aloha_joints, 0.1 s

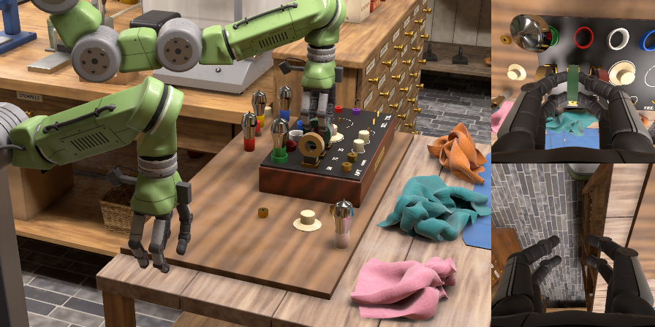R joints -2 -16 92 38 118 151 30, 503 -179 152, 0 0 -100, 0 100 0, 40, tips 18 -28 146, 18 28 146, -18 28 146, -18 -28 146. L joints 24 24 60 26 56 -142 -55, 577 411 163, 0 -1 -100, -4 100 -1, 8, tips 18 12 145, 18 -13 146, -18 -13 145, -18 12 145. Torso joints 746. Base. Camera 1036 -1121 821, -34 84 -43, 93 38 0
[0.413, 0.424, 1.042, 0.450, 0.985, -2.482, -0.966, 0.07, 0.018, 0.012, 0.145, 0.018, -0.013, 0.146, -0.018, -0.013, 0.145, -0.018, 0.012, 0.145, -0.041, -0.271, 1.598, 0.661, 2.052, 2.630, 0.523, 0.32, 0.018, -0.028, 0.146, 0.018, 0.028, 0.146, -0.018, 0.028, 0.146, -0.018, -0.028, 0.146, 0.746, 0.000, 0.000, 0.000]

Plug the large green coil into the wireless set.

[0.414, 0.420, 1.008, 0.472, 0.961, -2.450, -0.991, 0.00, 0.019, -0.024, 0.120, 0.018, 0.038, 0.103, -0.018, 0.036, 0.104, -0.017, -0.035, 0.106, -0.042, -0.267, 1.595, 0.659, 2.052, 2.630, 0.524, 0.32, 0.018, -0.028, 0.146, 0.018, 0.028, 0.147, -0.018, 0.028, 0.147, -0.018, -0.028, 0.147, 0.746, 0.000, 0.000, 0.000]
